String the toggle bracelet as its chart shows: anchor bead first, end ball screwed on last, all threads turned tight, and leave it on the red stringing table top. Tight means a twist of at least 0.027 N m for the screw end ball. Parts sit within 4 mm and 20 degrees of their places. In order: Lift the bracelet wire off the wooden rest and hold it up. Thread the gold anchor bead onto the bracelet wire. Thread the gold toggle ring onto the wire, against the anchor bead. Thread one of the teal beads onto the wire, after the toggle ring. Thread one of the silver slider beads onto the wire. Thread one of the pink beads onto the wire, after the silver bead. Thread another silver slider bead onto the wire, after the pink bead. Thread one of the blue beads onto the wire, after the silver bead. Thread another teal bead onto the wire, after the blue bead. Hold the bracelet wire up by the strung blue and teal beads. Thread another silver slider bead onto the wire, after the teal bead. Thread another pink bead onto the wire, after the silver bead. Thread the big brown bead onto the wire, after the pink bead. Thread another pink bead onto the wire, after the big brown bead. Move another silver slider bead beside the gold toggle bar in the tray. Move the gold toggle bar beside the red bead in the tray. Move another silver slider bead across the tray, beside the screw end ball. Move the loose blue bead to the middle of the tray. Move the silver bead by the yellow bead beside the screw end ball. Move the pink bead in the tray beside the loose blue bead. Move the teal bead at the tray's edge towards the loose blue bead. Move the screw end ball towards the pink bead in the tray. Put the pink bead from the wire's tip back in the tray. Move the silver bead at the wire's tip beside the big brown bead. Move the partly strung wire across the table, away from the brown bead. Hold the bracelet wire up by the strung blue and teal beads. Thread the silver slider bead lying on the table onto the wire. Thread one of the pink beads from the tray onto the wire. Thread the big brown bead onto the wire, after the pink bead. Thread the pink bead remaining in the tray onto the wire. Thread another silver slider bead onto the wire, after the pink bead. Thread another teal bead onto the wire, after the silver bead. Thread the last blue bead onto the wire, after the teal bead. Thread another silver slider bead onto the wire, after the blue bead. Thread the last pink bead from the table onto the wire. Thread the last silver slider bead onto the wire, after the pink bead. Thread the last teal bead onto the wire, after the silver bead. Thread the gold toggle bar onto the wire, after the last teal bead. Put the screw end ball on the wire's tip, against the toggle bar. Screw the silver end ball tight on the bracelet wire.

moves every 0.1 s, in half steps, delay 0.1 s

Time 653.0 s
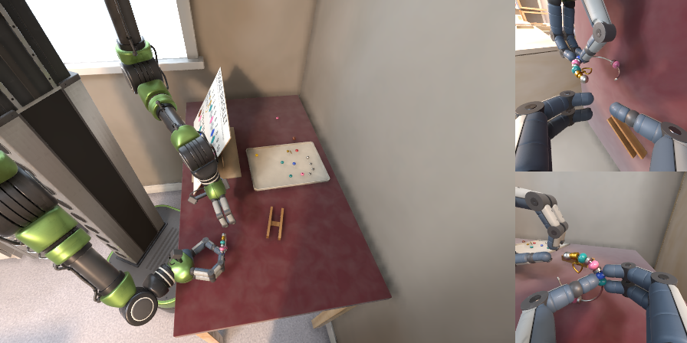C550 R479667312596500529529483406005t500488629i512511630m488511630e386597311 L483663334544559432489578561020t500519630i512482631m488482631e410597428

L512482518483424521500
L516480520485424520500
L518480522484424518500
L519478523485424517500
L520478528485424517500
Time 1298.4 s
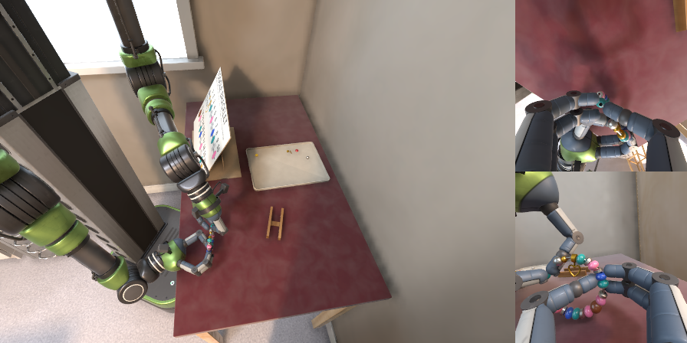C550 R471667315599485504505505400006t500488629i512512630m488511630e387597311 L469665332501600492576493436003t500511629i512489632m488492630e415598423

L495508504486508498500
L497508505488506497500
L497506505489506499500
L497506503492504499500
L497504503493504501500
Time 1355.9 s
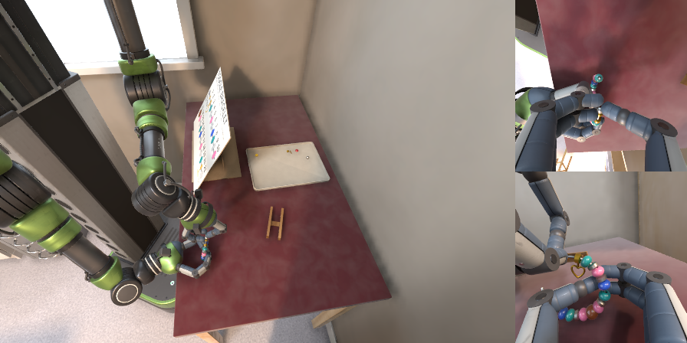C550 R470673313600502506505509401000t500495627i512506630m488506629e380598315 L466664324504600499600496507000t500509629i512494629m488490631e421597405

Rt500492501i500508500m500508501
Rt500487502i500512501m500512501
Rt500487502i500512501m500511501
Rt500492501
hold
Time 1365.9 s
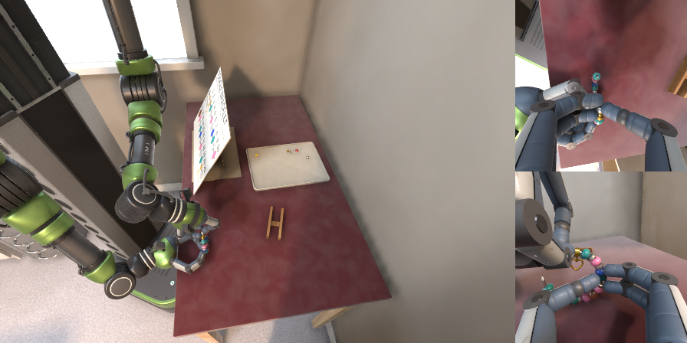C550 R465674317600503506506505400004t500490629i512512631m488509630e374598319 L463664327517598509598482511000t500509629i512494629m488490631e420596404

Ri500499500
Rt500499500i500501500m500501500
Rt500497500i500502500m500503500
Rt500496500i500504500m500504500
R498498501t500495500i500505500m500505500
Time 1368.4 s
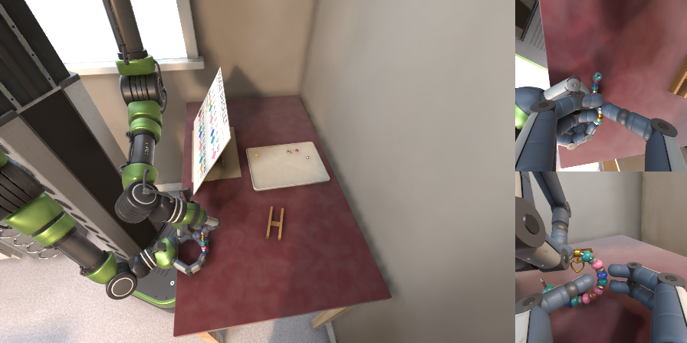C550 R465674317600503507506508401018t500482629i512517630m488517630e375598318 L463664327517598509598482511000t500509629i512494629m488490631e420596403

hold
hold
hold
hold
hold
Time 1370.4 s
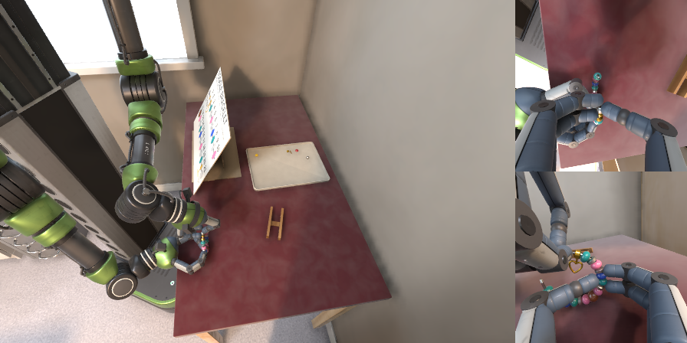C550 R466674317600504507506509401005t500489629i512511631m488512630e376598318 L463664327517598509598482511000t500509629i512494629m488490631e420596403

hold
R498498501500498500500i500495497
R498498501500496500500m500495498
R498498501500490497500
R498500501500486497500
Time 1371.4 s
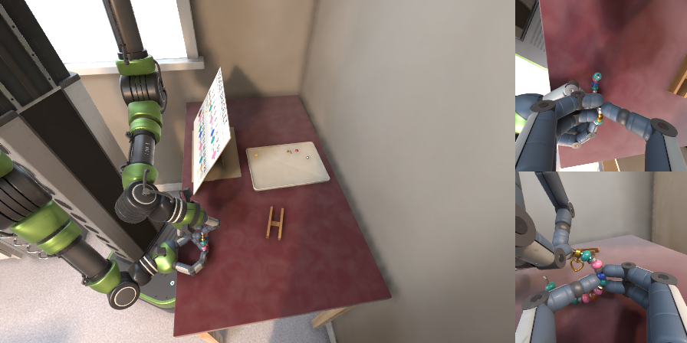C550 R465674317598502518518509402005t500489628i512511631m488512631e382598314 L463664327517598509598482511000t500509629i512494629m488490631e420596403

R500498503t500504499m500495497
hold
hold
Lt500499500m500504497
Lt500499500m500501499
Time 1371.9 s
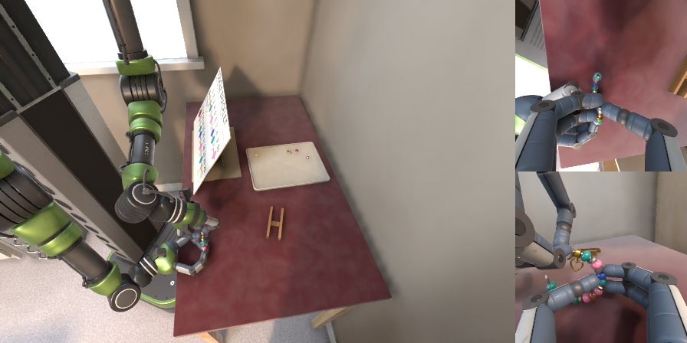C550 R466674318598502520520508402005t500489629i512511631m488512631e383598313 L463664327517598509598482511000t500509629i512494629m488490631e420596403

Lt500501500i500499500m500499500
Lt500503500i500498500m500498500
Lt500504500i500496500m500497500
Lt500505500i500495500m500495500
Lt500507500i500492501m500494500
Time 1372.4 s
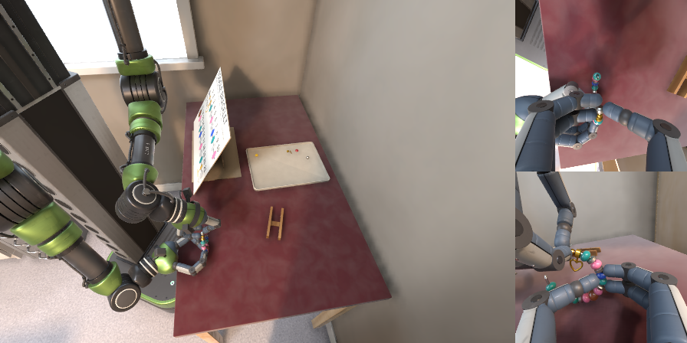C550 R466674318598502520520508402005t500489629i512511631m488512631e383598313 L463664327517598509598482511005t500512629i512492629m488487631e420596403

Lt500505500m500497500
hold
hold
hold
hold
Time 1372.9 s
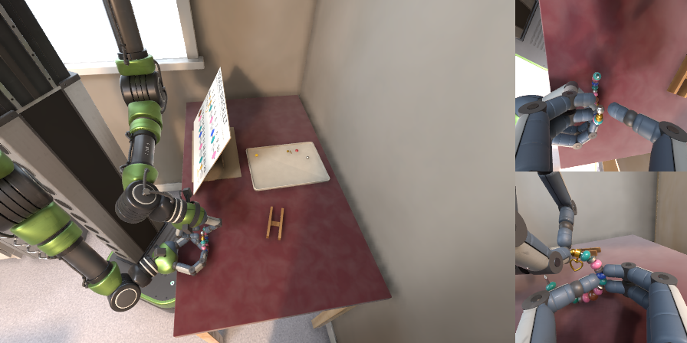C550 R466674318598502520520508402005t500489629i512511631m488512631e383598313 L463664327517598509598482511016t500517629i512485630m488483631e420596403

hold
hold
hold
hold
hold
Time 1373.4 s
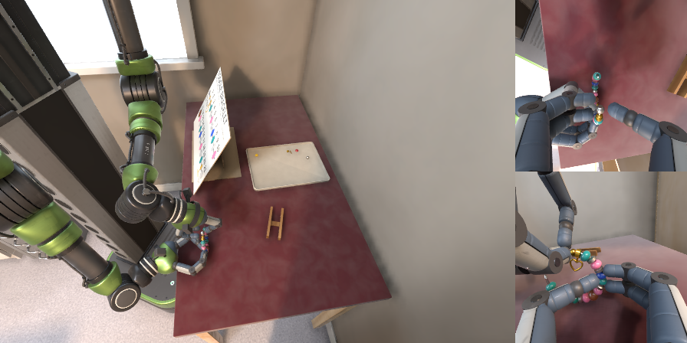C550 R466674318598502520520508402005t500489629i512511631m488512631e383598313 L463664327517598509598482511016t500517629i512485630m488483631e420596403

Rt500504498m500494496
hold
hold
hold
L498494501
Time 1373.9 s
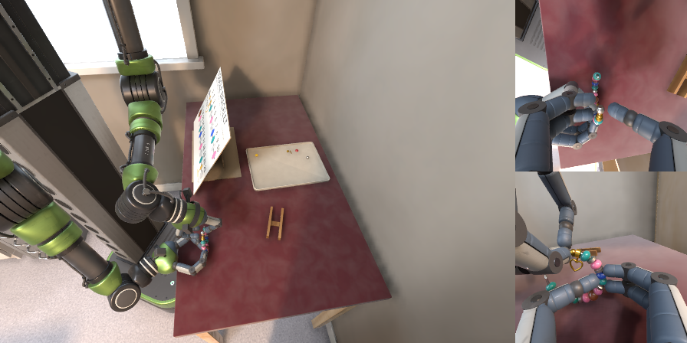C550 R466674318598502520520508402005t500489629i512511631m488511631e383598313 L463664327517598509598482511016t500517629i512485630m488483631e420596403

L498490501
L497482503
L496474501
L496458501
L496448501500498500500i500499501
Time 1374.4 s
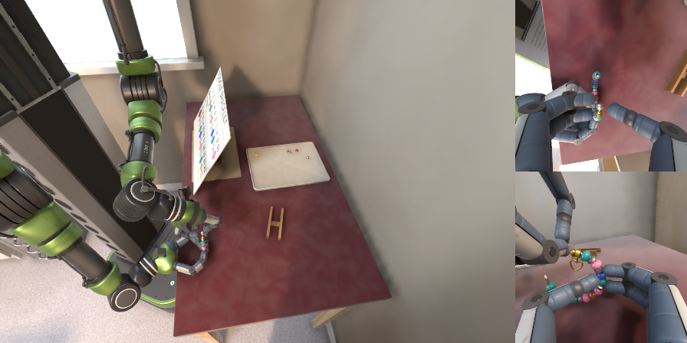C550 R466674318598502520520508402005t500489629i512511631m488511631e383598313 L463662327517598509598482511016t500517629i512485630m488484631e419596404

L505454506495484507500
L520466515488468514500
L543480527483450521500i500499500
L565488540480440523500
L587494554479432522500
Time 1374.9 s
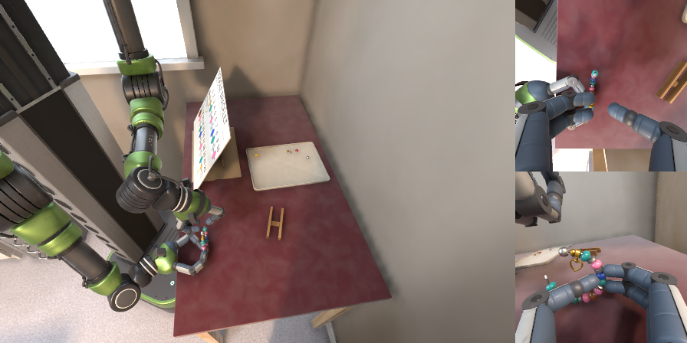C550 R466674318598502520520508402005t500489629i512511631m488511631e383598313 L466655329509599506596490528016t500517629i512484631m488484631e420596404

L600498564478428520500
L612502572480426516500
L615504580480424513500
L619508584482424509500
L617512588484424505500
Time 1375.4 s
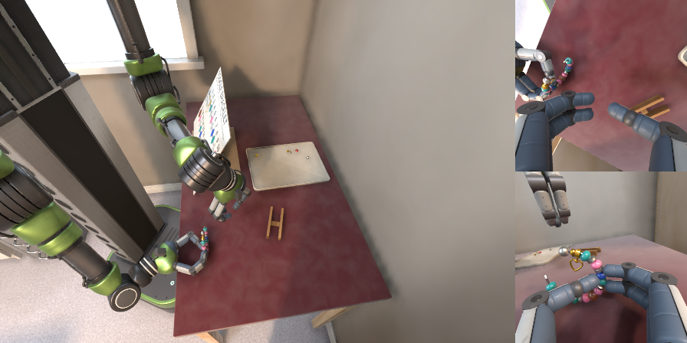C550 R466674318598502520520508402005t500489629i512511631m488511631e383598313 L483655340497600494576507565017t500517629i512483631m488484631e426596405

L615514592485424504500
L611514593486424501500
L606514594487422500500
L599516595489422499500
L592518595490422498500
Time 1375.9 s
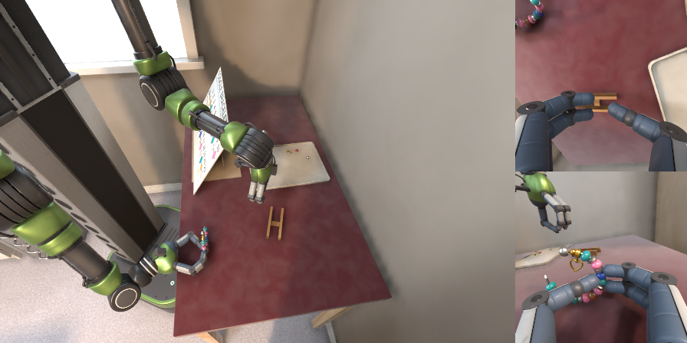C550 R466674318598502520520508402005t500489629i512511631m488511631e383598313 L507658358500598481530518594017t500517629i512483631m488484631e433595406

L585518596490422498500
L576518595492422496500
Rt500503499m500494495 L571518595492422496500
L564518592493422495500
L555518591493422495500
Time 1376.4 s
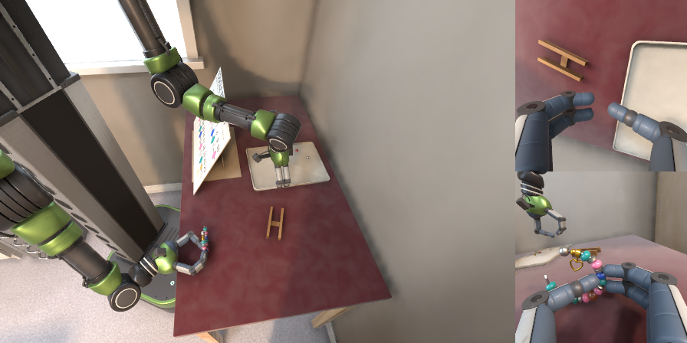C550 R466674318598502520520508402005t500489629i512511631m488511630e382598313 L523661375513597478480525595017t500517629i512483631m488484631e441594408

L549518589493422495500
L542518587493422495500
L535516585495422497500
L529514581495420497500
L524514578493420498500
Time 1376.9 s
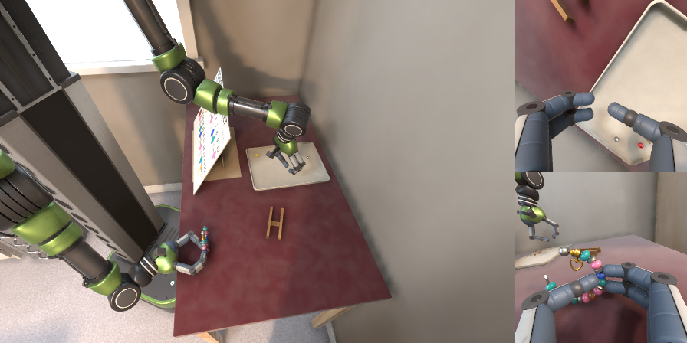C550 R466674318598502520520508402005t500489629i512511631m488512630e382598313 L533665392526595483437530572017t500517629i512483631m488484631e447592411

L519514577493420498500
L514514576494422499500
L509514572494422499500
L505512567494422502500
L503512564494422502500
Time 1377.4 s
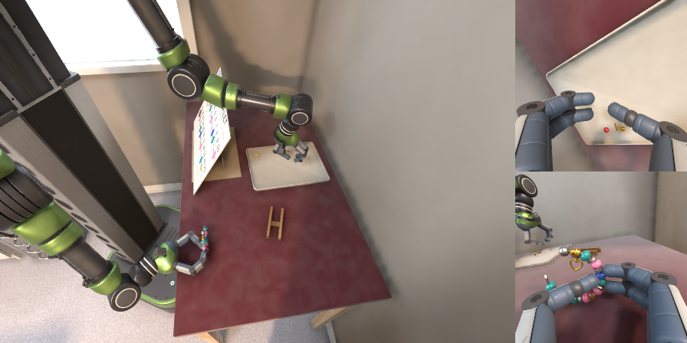C550 R466674318598502520520508402005t500489629i512511631m488512630e382598313 L537668407532594495410532530017t500517629i512483631m488484631e450591415

L500510561493422503500
L496510559493422503500
L494510556491422505500
L490510552491422508500
L489508547489422509500
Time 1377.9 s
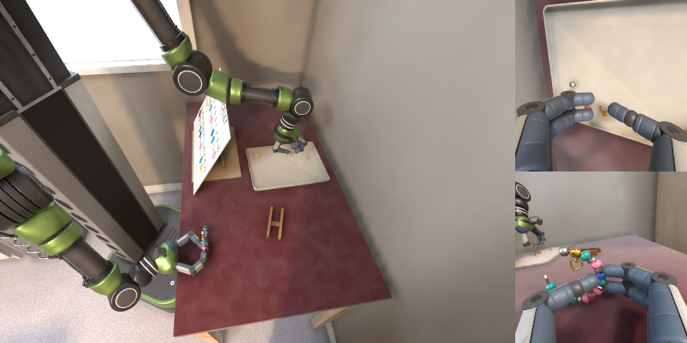C550 R466674318598502520520508402005t500489629i512511631m488512630e382598313 L537670418530595507407530480017t500517629i512483631m488484631e452591419

L491506543488424510500
L490506539486424511500
L490506536484424513500
L489508532484424515500
L491508527483426517500
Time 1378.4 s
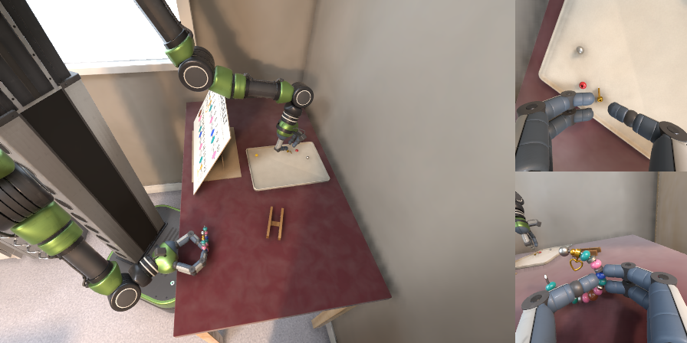C550 R466674318598502520520508402005t500489629i512511631m488512630e382598313 L535672426518598511428520434017t500517629i512483631m488484631e455590423

L492508522481426518500
L495506517480430516500
L493504511484448513500
L497500505
hold
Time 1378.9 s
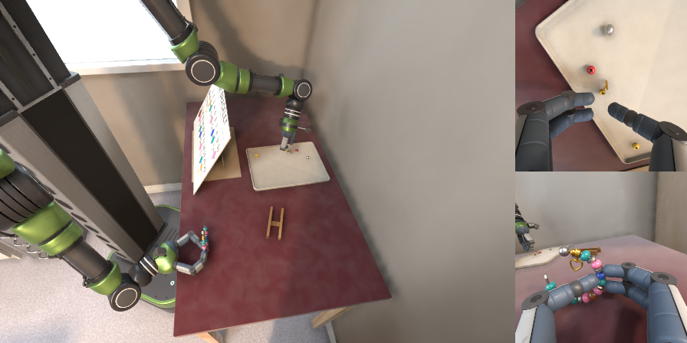C550 R466674318598502520520508402005t500489629i512511631m488512630e382598313 L534674430504600504462505408017t500517629i512483631m488484631e458588428

hold
hold
hold
hold
hold
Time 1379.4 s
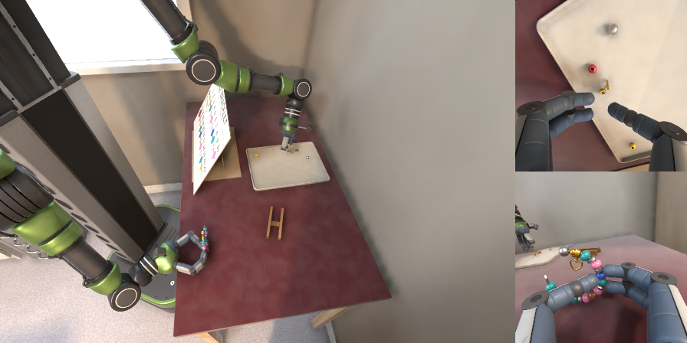C550 R466674318598502520520508402005t500489629i512511631m488512630e382598313 L533674430503600503465504407017t500517629i512483631m488484631e459587429

hold
hold
hold
L497500500497490503500
L497502500494482505500
L497502500492482506500
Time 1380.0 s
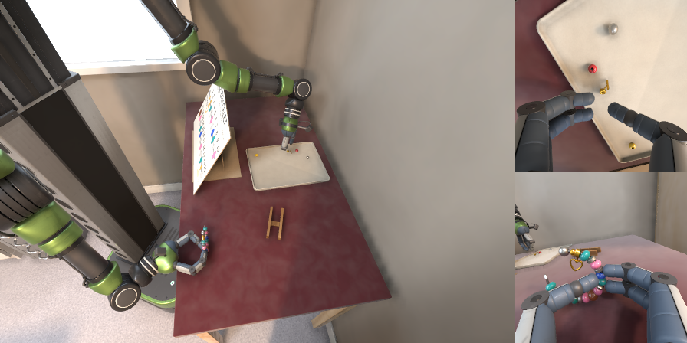C550 R466674318598502520520508402005t500489629i512511631m488512630e382598313 L533674430503600503465504406017t500517629i512483631m488484631e459587429

hold
hold
hold
hold
hold
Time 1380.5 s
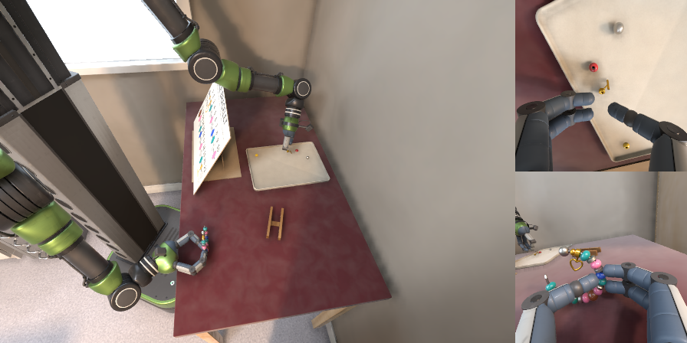C550 R466674318598502520520508402005t500489629i512511631m488512630e382598313 L533674430500600500473500404017t500517629i512483631m488484631e460587430

hold
hold
hold
hold
hold
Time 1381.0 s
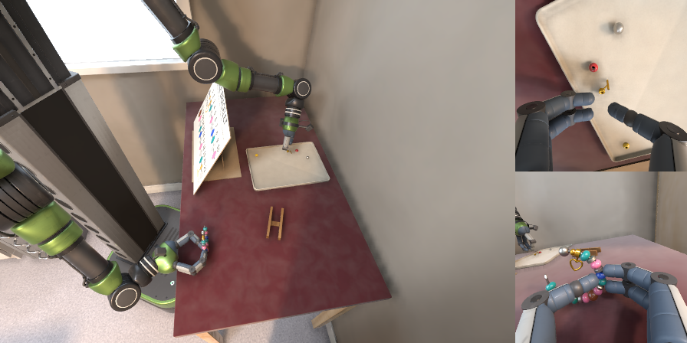C550 R466674318598502520520508402005t500488629i512511631m488512630e382598313 L533674430500600500473500404017t500517629i512483631m488484631e460587430

hold
hold
hold
Rt500505498m500495497
hold
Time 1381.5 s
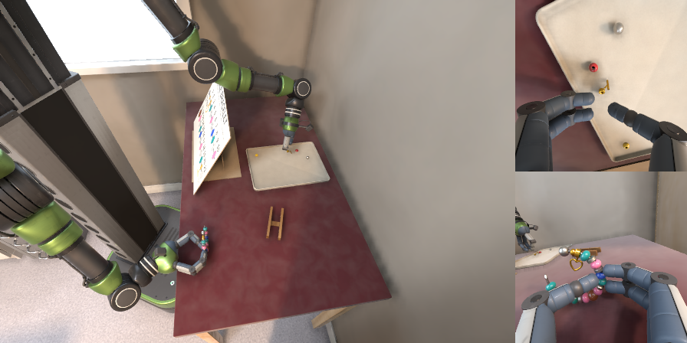C550 R466674318598502520520508402005t500488629i512511631m488512630e382598313 L533674430500600500473500404017t500517629i512483631m488484631e460587430

hold
hold
hold
hold
hold
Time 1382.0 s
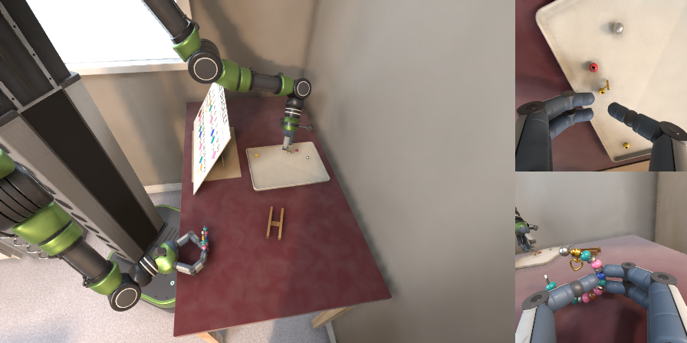C550 R466674318598502520520508402005t500489629i512511631m488512630e382598313 L533674430500600500473500404017t500517629i512483631m488484631e460587430

hold
hold
hold
hold
hold
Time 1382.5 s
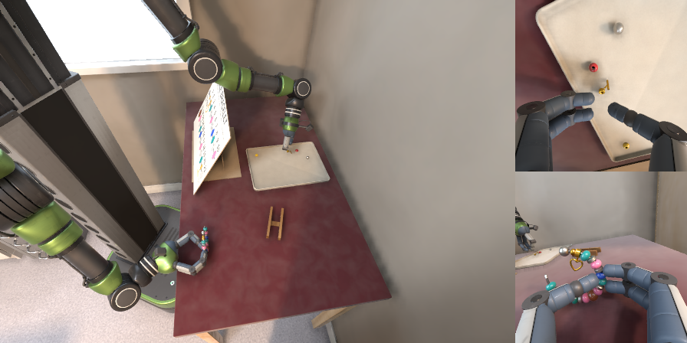C550 R466674318598502520520508402005t500489629i512511631m488512630e382598313 L533674430500600500473500404017t500517629i512483631m488484631e460587430

hold
hold
L500514500505500496500
L500530497509500495500
L500540497
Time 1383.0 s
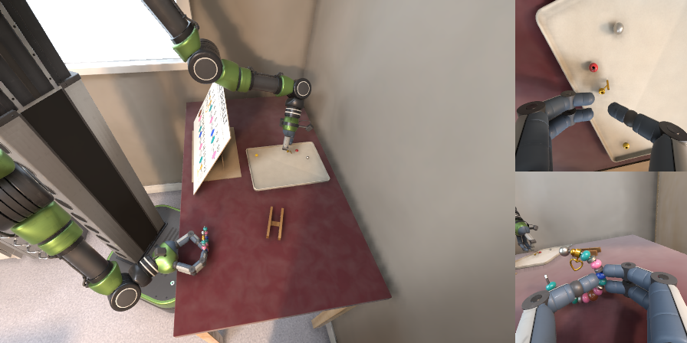C550 R466674318598502520520508402005t500489629i512511631m488512630e382598313 L533675430500600500473500404017t500517629i512483631m488484631e460587430

L500536497
hold
L497512500
hold
hold
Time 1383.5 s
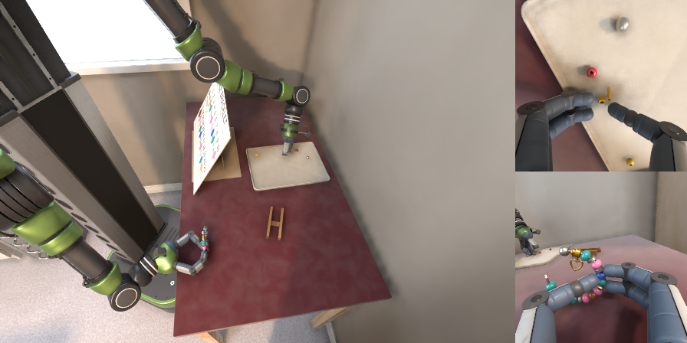C550 R466674318598502520520508402005t500489629i512511631m488512630e382598313 L534681430501600504473504404017t500517629i512483631m488484631e462586429

hold
hold
hold
hold
hold
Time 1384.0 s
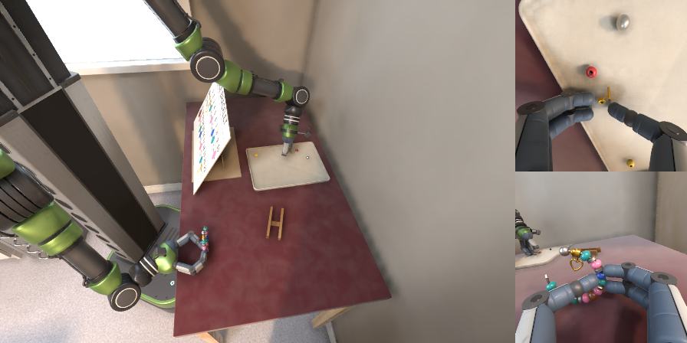C550 R466674318598502520520508402005t500489629i512511631m488512630e382598313 L534681430502600504473504404017t500517629i512483631m488484631e462586429

hold
hold
hold
hold
hold
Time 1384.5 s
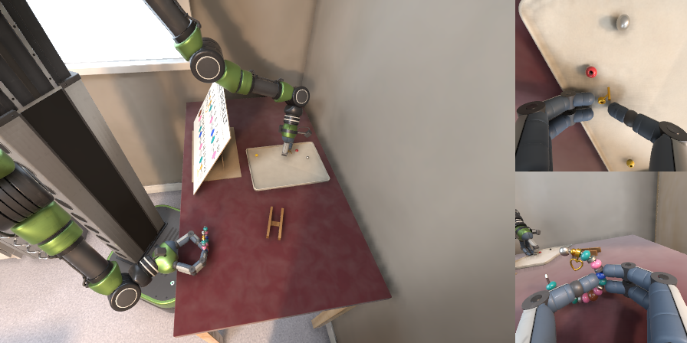C550 R466674318598502520520508402005t500489629i512511631m488512630e382598313 L534681430502600504473504404017t500517629i512483631m488484631e462586429

hold
hold
hold
Li500501500m500501500
L497498500504500499500t500499499i500501499m500501499
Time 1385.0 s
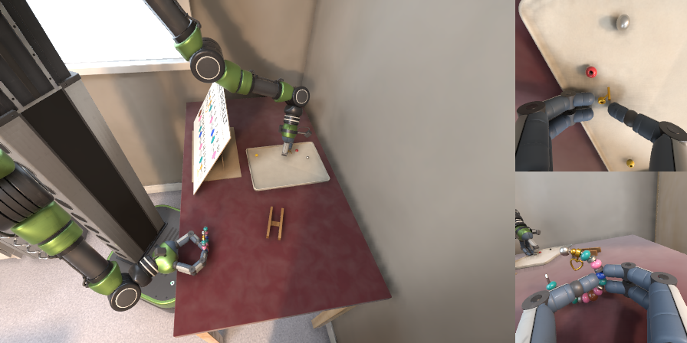C550 R466674318598502520520508402005t500489629i512511631m488512630e382598313 L534681430502600504473504404017t500517629i512483631m488484631e462586429

L497498500506500498500t500497499i500503499m500503499
L497500500506500498500t500499500i500501499m500501499
L499502498504500499500t500498499i500502499m500502499
L499502498t500501501i500499500m500499500
L499502498t500499500i500501500m500501500
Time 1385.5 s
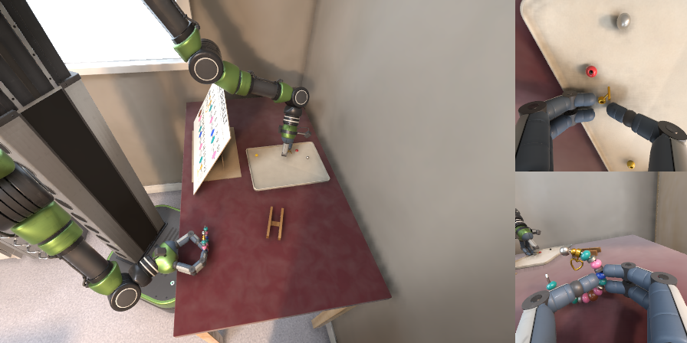C550 R466674318598502520520508402005t500489629i512511631m488512630e382598313 L533681430502600506473507404013t500515628i512485630m488486630e461586429

Lt500498500i500502500m500502500
Lt500498499
Lt500501501i500500501m500499501
Lt500497501i500504501m500504501
hold
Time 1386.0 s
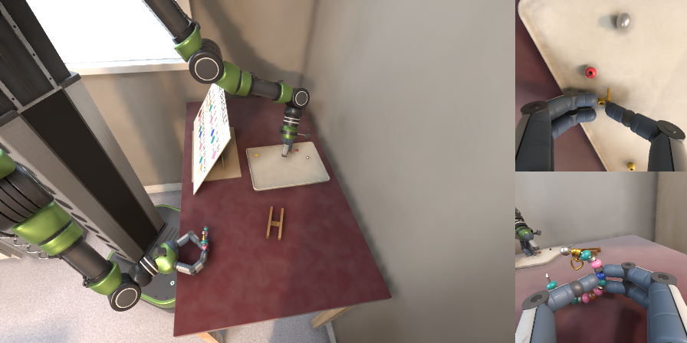C550 R466674318598502520520508402005t500489629i512511631m488512630e382598313 L534682430502600507473507404010t500514628i512487630m488487630e461586429

Lt500496501i500505500m500505500
Lt500496500i500505500m500505500
Lt500495500i500505500m500505500
Lt500499500i500501500m500500499
Lt500499499i500502498m500500499
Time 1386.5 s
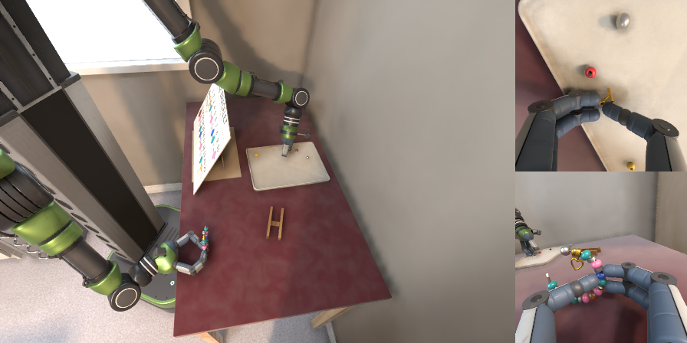C550 R466674318598502520520508402005t500489629i512511631m488512630e382598313 L534682430502600507473507404000t500509629i512492631m488493631e461586429

Lt500499498m500500499
Lt500497498i500503498m500502499
hold
L498500501
hold
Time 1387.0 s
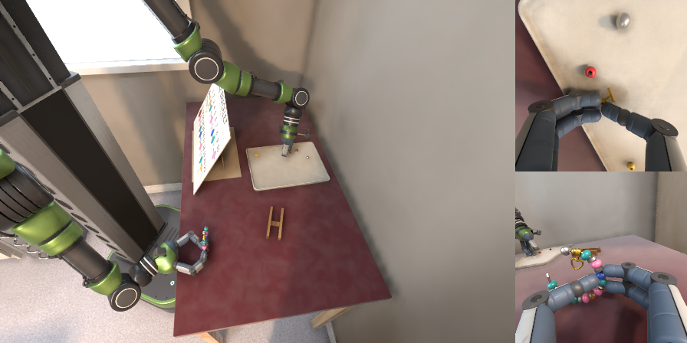C550 R466674318598502520520508402005t500489629i512511631m488512630e383598313 L533682430502600507473507404000t500508628i512492630m488494629e461586429

L498498501i500503499
L497496500
L497490500
L497482500
L499470498
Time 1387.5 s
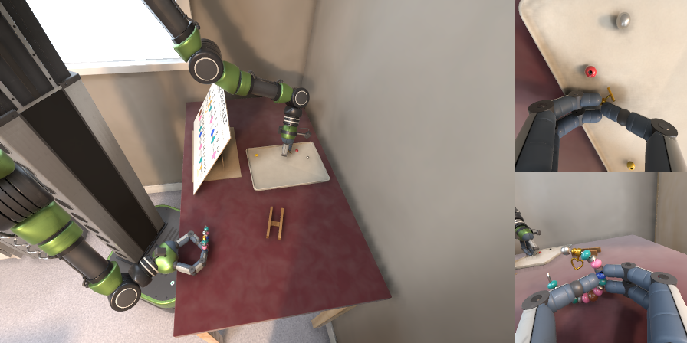C550 R466674318598502520520508402005t500489629i512511631m488512630e382598313 L533681430502600507473507404000t500508629i512492630m488495629e461586428

L499462498
L499464498
L497474500
hold
hold
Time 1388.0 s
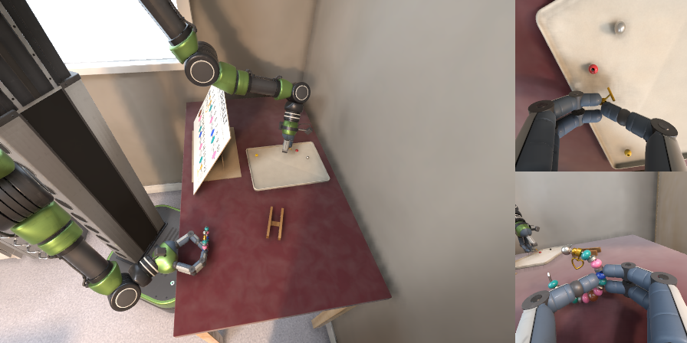C550 R466674318598502520520508402005t500489629i512511631m488512630e382598313 L533676430502600507473507404000t500508629i512492630m488495629e458588428

hold
hold
hold
hold
hold
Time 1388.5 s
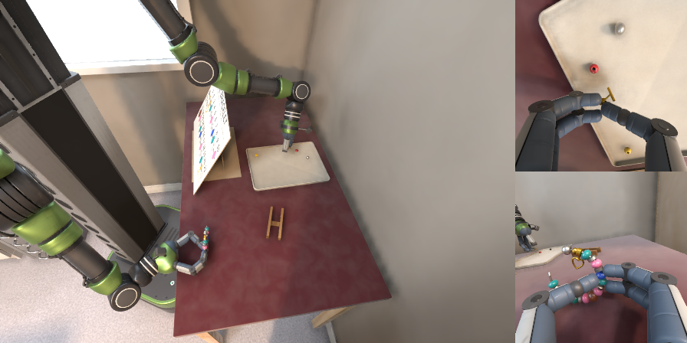C550 R466674318598502520520508402005t500489629i512511631m488512630e382598313 L533675430502600507473507404000t500508629i512492630m488495629e457588428

hold
hold
hold
hold
hold
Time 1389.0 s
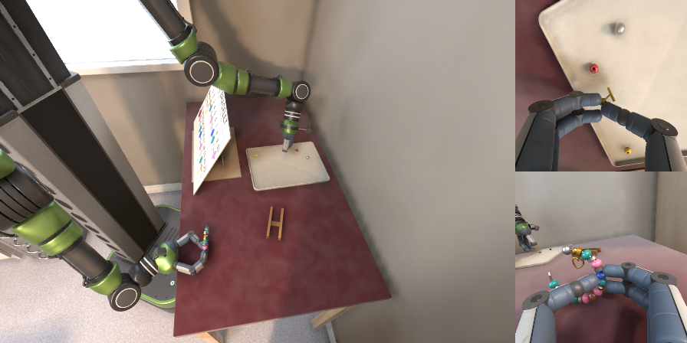C550 R466674318598502520520508402005t500489629i512511631m488512630e382598313 L533675430502600507473507404000t500508629i512492630m488495629e457588428

hold
hold
hold
hold
hold
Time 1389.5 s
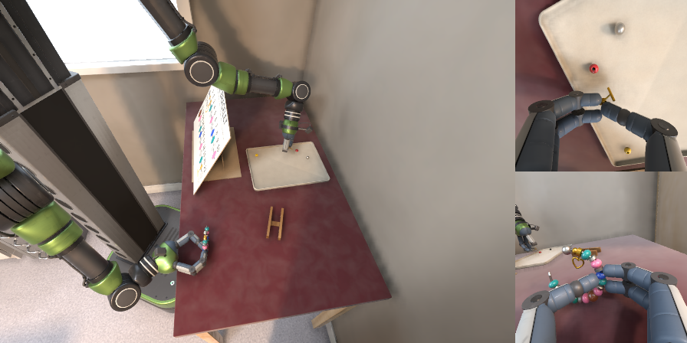C550 R466674318598502520520508402005t500489629i512511631m488512630e382598313 L533675430502600507473507404000t500508629i512492630m488495629e457588428

hold
hold
hold
hold
hold
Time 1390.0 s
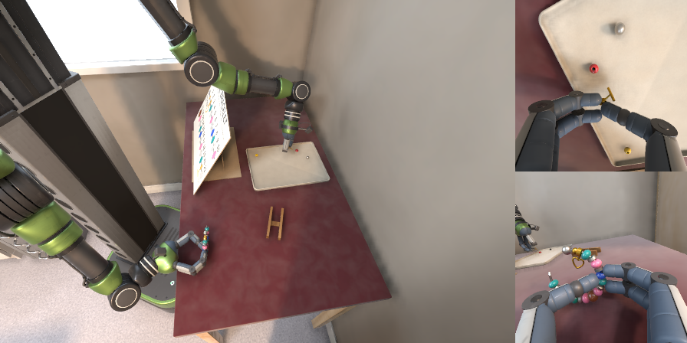C550 R466674318598502520520508402005t500489629i512511631m488512630e382598313 L533675430502600507473507404000t500508629i512492630m488495629e457588428

hold
hold
hold
hold
hold
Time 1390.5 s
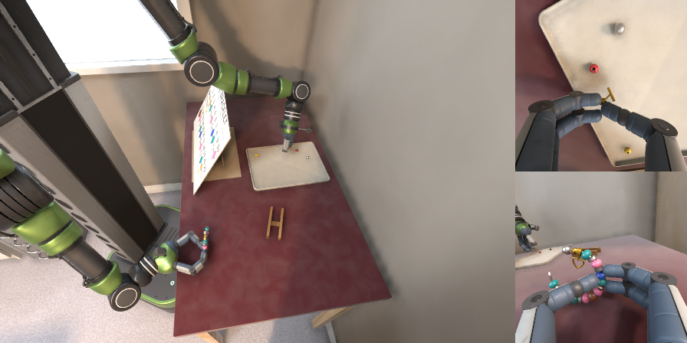C550 R466674318598502520520508402005t500489629i512511631m488512630e382598313 L533675430502600507473507404000t500508629i512492630m488495629e457588428

hold
hold
hold
hold
hold
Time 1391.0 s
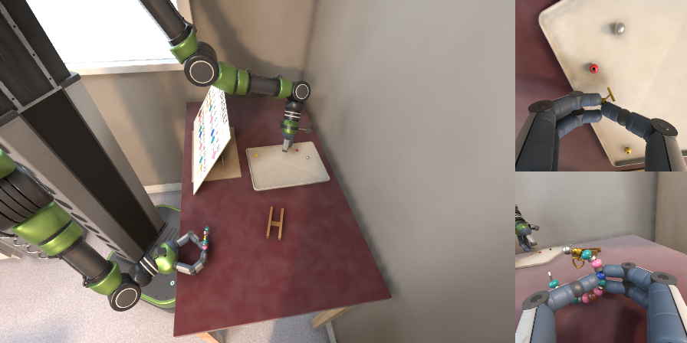C550 R466674318598502520520508402005t500489629i512511631m488512630e382598313 L533675430502600507473507404000t500508629i512492630m488495629e457588428

hold
hold
hold
hold
hold
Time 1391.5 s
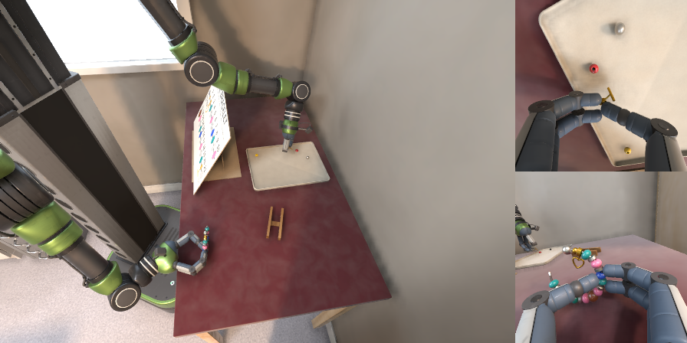C550 R466674318598502520520508402005t500489629i512511631m488512630e382598313 L533675430502600507473507404000t500508629i512492630m488495629e457588428

hold
hold
hold
hold
hold
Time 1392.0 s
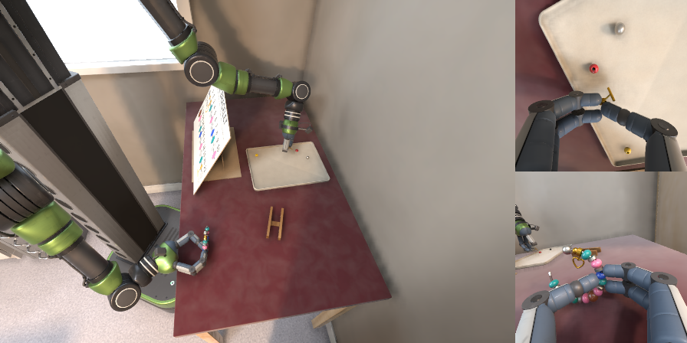C550 R466674318598502520520508402005t500489629i512511631m488512630e382598313 L533675430502600507473507404000t500508629i512492630m488495629e457588428

hold
hold
hold
hold
hold
